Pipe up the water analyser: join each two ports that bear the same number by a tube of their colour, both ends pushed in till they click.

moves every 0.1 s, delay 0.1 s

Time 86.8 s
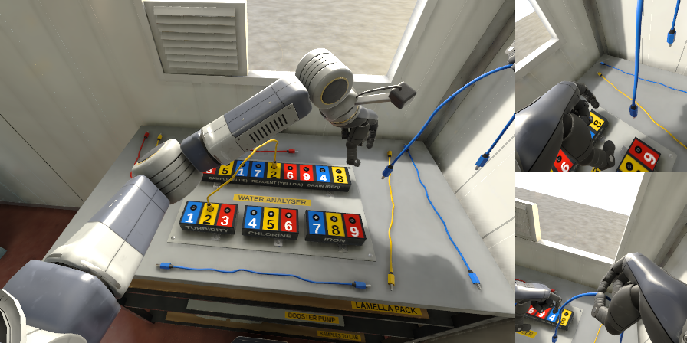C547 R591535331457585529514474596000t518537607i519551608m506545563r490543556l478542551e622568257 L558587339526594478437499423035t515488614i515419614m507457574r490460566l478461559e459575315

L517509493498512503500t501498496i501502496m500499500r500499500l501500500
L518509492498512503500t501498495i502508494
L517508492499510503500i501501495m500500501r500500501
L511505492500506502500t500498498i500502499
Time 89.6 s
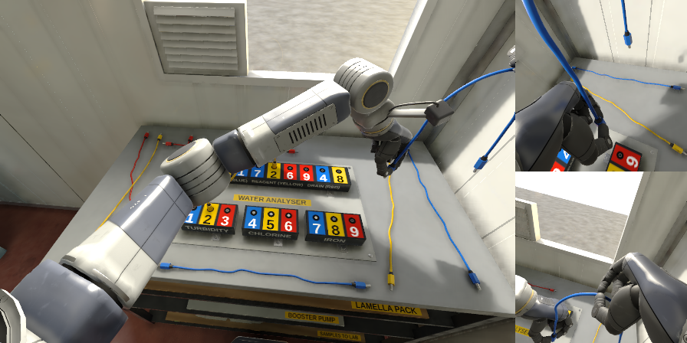C547 R592536331457585529514474596000t517535609i518555610m506544565r490542557l478541552e622568257 L571591331515594470423492437002t519467607i519443608m506456571r490460563l479461557e472572312

R527513496497499499500m500500506 L503465488501490499500t502474482m500500497r500500497l500500498
R533515496497498499500t499490500m500500506r500500504l500499503 L505458486501488499500m500500497r500500497l500500498
R534518496497498498500t500496500 L505454485501487498500e511470498
R531522495496498498500 L505453485502487498500m500500497r500499497l500499498
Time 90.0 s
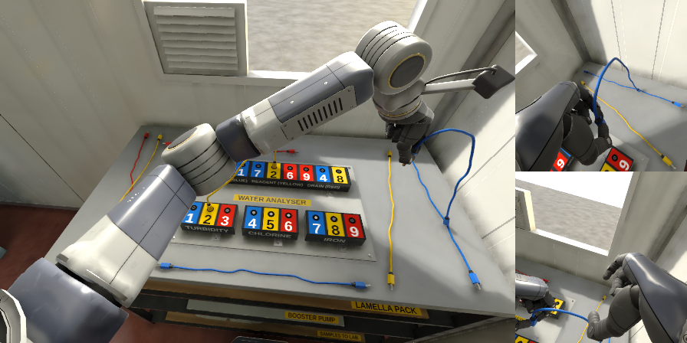C547 R606543330457587524511478597038t515511614i515584616m506544573r490540566l479539559e623571254 L573575326521594474433495426001t519466607i519443609m507456567r490460559l479460554e475564312

R523528495496498498500e501510489 L504453485502487498500
R516535496496498498500e499517489 L505453485501487498500i506526479m500500497l500499498
R509542495496498497500 L504457486501488499500m500499498r499499499
R502548495495498497500 L503462487501489499500
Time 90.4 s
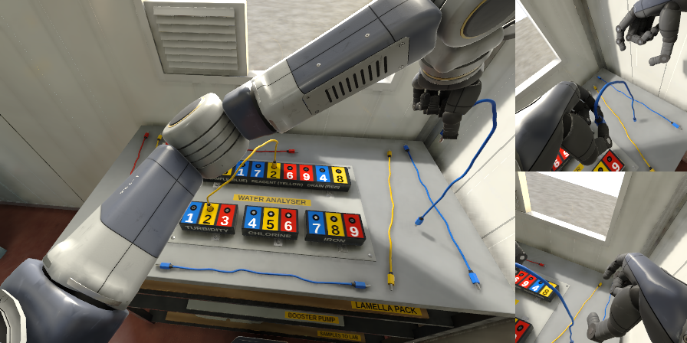C547 R616557328459590517507484598039t515510614i515584616m506544574r490541566l479539559e623576250 L576555320528594482450498414001t519466607i519443609m507456564r490459557l478459552e480550309

R498552495495498497500 L502470490501492499500
R496553495495497497500e490530489 L501479493501495499500r500499499l500499499
R496553495494497498500e490527488 L500488496501497499500
R497553495494498498500
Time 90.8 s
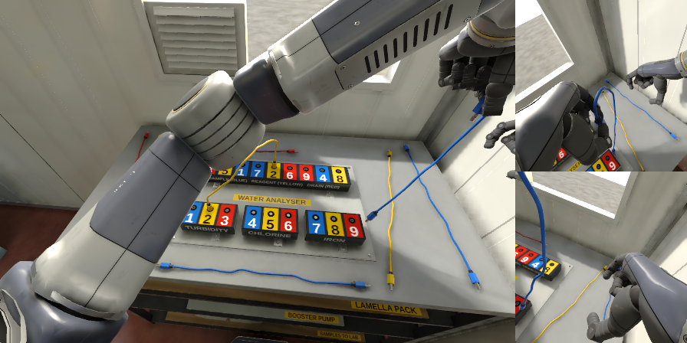C547 R616578326462592510504491599039t515510614i515584616m506544574r490541566l479539559e619590246 L578544317531594486459499409002t519466607i519443609m507455563r490458557l478459551e486540304

R496552495495498497500 L499499499
R495551496496498498500
R493550497497498498500
R492549498e482524489
